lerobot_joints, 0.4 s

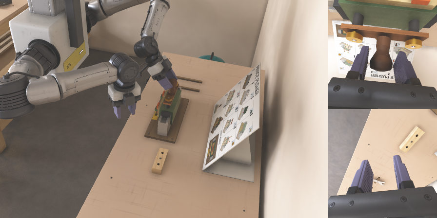R joints 135 62 -123 119 -69 88 100, 420 -319 247, 0 0 -100, 76 65 0, 40. L joints 117 13 -114 113 64 -66 101, 515 -24 189, 64 -9 -76, 15 99 1, 48. Torso joints 318. Base. Camera 716 -1164 989, -15 76 -63, 97 24 6
{"right_j1.pos": 135.0, "right_j2.pos": 62.2, "right_j3.pos": -123.3, "right_j4.pos": 119.4, "right_j5.pos": -69.1, "right_j6.pos": 87.6, "right_j7.pos": 100.3, "right_grip.pos": 43, "left_j1.pos": 116.8, "left_j2.pos": 12.9, "left_j3.pos": -114.4, "left_j4.pos": 113.4, "left_j5.pos": 64.3, "left_j6.pos": -66.2, "left_j7.pos": 101.3, "left_grip.pos": 51, "t1.pos": 317.9, "forward.pos": 0.0, "left.pos": 0.0, "turn_left.pos": 0.0}

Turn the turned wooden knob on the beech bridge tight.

{"right_j1.pos": 135.0, "right_j2.pos": 62.2, "right_j3.pos": -123.3, "right_j4.pos": 119.4, "right_j5.pos": -69.1, "right_j6.pos": 87.6, "right_j7.pos": 100.3, "right_grip.pos": 43, "left_j1.pos": 114.5, "left_j2.pos": 10.0, "left_j3.pos": -110.1, "left_j4.pos": 100.6, "left_j5.pos": 88.1, "left_j6.pos": -73.6, "left_j7.pos": 97.4, "left_grip.pos": 51, "t1.pos": 317.8, "forward.pos": 0.0, "left.pos": 0.1, "turn_left.pos": 0.0}
